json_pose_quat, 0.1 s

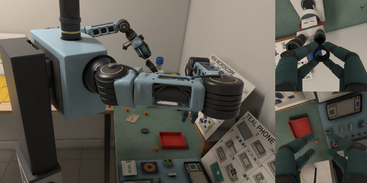R 432 -237 1028, 0 0 -100, -70 -71 0, 27, tips 19 -21 131, 19 22 131, -19 21 131, -19 -22 131. L 628 279 1109, 59 -32 -74, 64 75 18, 9, tips 19 12 131, 19 -13 130, -19 -11 130, -19 11 130. Base. Camera -235 -712 1530, 57 69 -46, 79 -61 7
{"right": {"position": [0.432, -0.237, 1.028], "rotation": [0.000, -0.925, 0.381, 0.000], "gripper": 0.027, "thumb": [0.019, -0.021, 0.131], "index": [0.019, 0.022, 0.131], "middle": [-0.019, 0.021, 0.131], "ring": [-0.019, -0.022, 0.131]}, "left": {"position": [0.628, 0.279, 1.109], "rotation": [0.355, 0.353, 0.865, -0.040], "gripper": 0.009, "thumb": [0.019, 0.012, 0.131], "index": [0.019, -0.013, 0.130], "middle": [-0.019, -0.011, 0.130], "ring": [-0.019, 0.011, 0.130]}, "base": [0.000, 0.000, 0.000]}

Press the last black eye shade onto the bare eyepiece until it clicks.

{"right": {"rotation": [0.002, -0.925, 0.381, 0.000], "ring": [-0.019, -0.021, 0.131]}, "left": {"position": [0.626, 0.279, 1.107], "gripper": 0.000, "thumb": [0.017, 0.006, 0.128], "index": [0.020, -0.002, 0.125], "middle": [-0.017, -0.004, 0.128], "ring": [-0.017, 0.004, 0.127]}}
